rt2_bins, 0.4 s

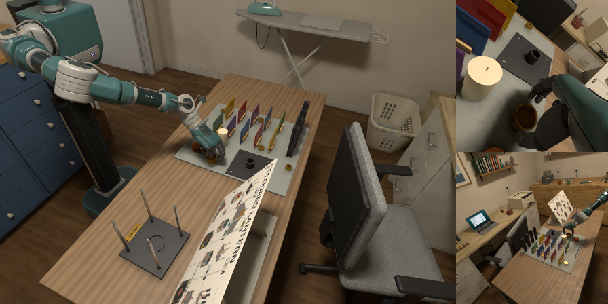R 672 16 41, 0 0 -100, 100 0 0, 58, tips 15 11 124, 23 83 125, 6 84 125, -10 40 66, -22 39 60. Base. Camera 1062 -607 769, -33 64 -70, 88 47 2

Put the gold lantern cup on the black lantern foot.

0 128 128 120 128 128 128 134 128 132 128 128 123 128 128 123 128 128 128 128 128 128 128 128 128 128
